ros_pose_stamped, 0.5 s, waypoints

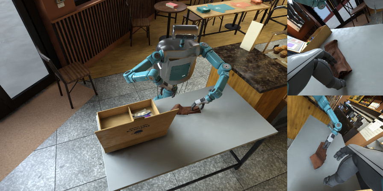R 472 -284 207, 2 4 -100, 53 85 5, 72, tips 15 4 125, 21 90 125, 4 91 126. L 547 -14 17, -1 -4 -100, 20 98 -4, 62, tips 15 -9 124, 21 -85 125, 4 -85 126. Base. Camera 1339 -750 1162, -68 21 -70, 31 95 -2
right_pose: {position: {x: 0.4717, y: -0.2838, z: 0.2070}, orientation: {x: 0.276, y: 0.961, z: 0.024, w: 0.006}}
right_gripper: {position: 0.0719}
right_thumb: {thumb_x: 0.0146, thumb_y: 0.0035, thumb_z: 0.1246}
right_index: {index_x: 0.0212, index_y: 0.0902, index_z: 0.1253}
right_middle: {middle_x: 0.0040, middle_y: 0.0905, middle_z: 0.1256}
left_pose: {position: {x: 0.5469, y: -0.0143, z: 0.0168}, orientation: {x: -0.101, y: -0.995, z: 0.022, w: 0.002}}
left_gripper: {position: 0.0616}
left_thumb: {thumb_x: 0.0152, thumb_y: -0.0085, thumb_z: 0.1244}
left_index: {index_x: 0.0212, index_y: -0.0851, index_z: 0.1252}
left_middle: {middle_x: 0.0040, middle_y: -0.0851, middle_z: 0.1256}
base: {forward: 0.0000, left: 0.0000, turn_left: 0.000}

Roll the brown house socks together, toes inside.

right_pose: {position: {x: 0.4718, y: -0.2838, z: 0.2069}, orientation: {x: 0.276, y: 0.961, z: 0.024, w: 0.006}}
right_gripper: {position: 0.0716}
right_thumb: {thumb_x: 0.0147, thumb_y: 0.0036, thumb_z: 0.1246}
right_index: {index_x: 0.0211, index_y: 0.0899, index_z: 0.1252}
right_middle: {middle_x: 0.0039, middle_y: 0.0907, middle_z: 0.1256}
left_pose: {position: {x: 0.5465, y: -0.0188, z: 0.0143}, orientation: {x: -0.101, y: -0.995, z: 0.022, w: 0.002}}
left_gripper: {position: 0.0505}
left_thumb: {thumb_x: 0.0153, thumb_y: -0.0144, thumb_z: 0.1244}
left_index: {index_x: 0.0212, index_y: -0.0793, index_z: 0.1252}
left_middle: {middle_x: 0.0041, middle_y: -0.0792, middle_z: 0.1254}
base: {forward: 0.0000, left: 0.0001, turn_left: 0.000}
